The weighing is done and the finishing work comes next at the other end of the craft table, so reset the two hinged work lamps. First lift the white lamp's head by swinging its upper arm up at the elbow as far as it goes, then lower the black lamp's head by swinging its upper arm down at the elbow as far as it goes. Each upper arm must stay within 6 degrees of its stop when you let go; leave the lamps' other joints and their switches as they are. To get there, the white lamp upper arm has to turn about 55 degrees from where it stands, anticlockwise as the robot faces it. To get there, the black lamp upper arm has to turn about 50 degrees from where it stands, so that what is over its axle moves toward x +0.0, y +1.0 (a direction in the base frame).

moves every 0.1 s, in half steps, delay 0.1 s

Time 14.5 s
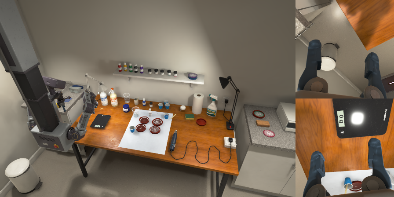C536 R355813639494600506502494600072e366757579 L274813649503600501544499410072e225753613

hold
E490501
E469504
E447507
E439508
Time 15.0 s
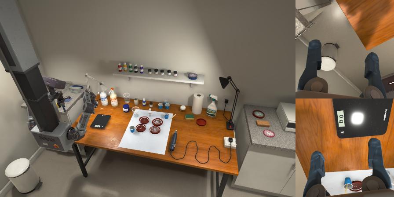C536 R355813639494600506502494600072e366757578 L274813649503600501544499410072e225753613

E453506
hold
hold
hold
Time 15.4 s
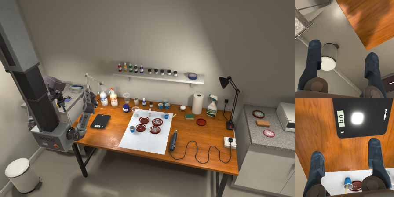C536 R355813639494600506502494600072e366757579 L274813649503600501544499410072e225753613

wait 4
R500496500 L500496500
R500490500e500490500 L500490500e500490500
R500478500e500478500 L500478500e500478500
R500468500e503466500 L500468500e499466501
